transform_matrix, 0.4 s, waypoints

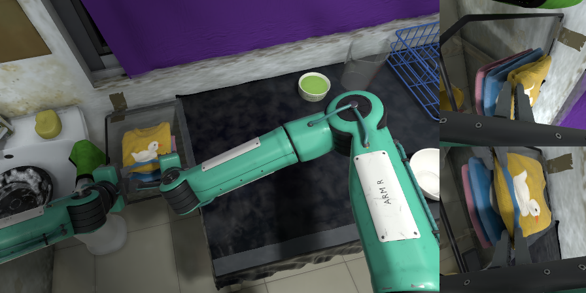R 627 34 826, 75 17 -64, 66 -6 75, 7. L 634 144 824, 72 -27 -64, 65 -6 75, 6. Base. Camera 205 -53 1536, 52 -8 -85, -25 -97 -6
right matrix: -0.092 0.657 0.749 0.627 0.983 -0.060 0.173 0.034 0.158 0.752 -0.640 0.826; gripper: 0.007
left matrix: 0.241 0.653 0.718 0.634 0.962 -0.063 -0.266 0.144 -0.129 0.755 -0.643 0.824; gripper: 0.006
base: 0.000 0.000 0.000

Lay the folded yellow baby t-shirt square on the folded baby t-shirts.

right matrix: -0.094 0.647 0.757 0.619 0.983 -0.060 0.174 0.034 0.158 0.760 -0.630 0.819; gripper: 0.005
left matrix: 0.242 0.649 0.722 0.627 0.961 -0.059 -0.269 0.144 -0.132 0.759 -0.638 0.818
